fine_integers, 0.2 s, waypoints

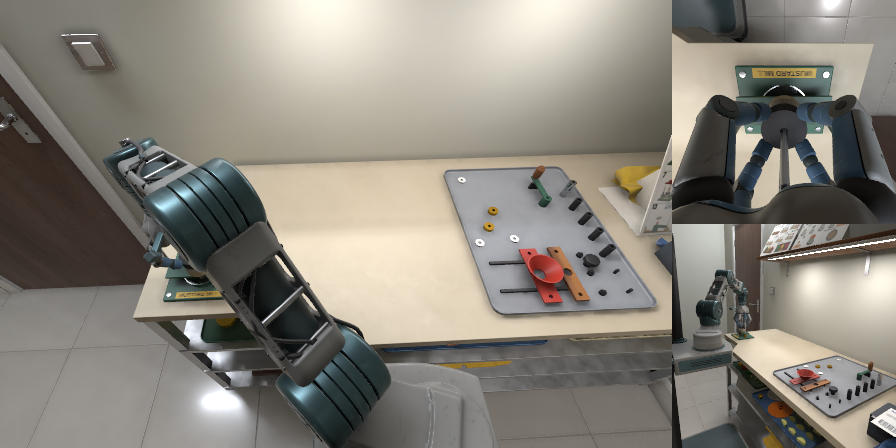R 442 475 106, 0 0 -100, 71 71 0, 50, tips 0 -35 157, 35 0 157, 0 34 157, -34 0 157. Base. Head -3 52. Camera 16 160 731, 62 -3 -78, -5 -100 0
44173,47525,10562,-11987,-29009,32,4999,0,-3459,15669,3461,0,15660,0,3440,15679,-3431,0,15680,0,0,0,-501,8994

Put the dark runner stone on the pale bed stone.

44177,47550,9943,-11990,-29018,-12,3550,0,-3259,15669,2961,0,15560,0,3040,15579,-3031,0,15580,4,1,3,-486,8997
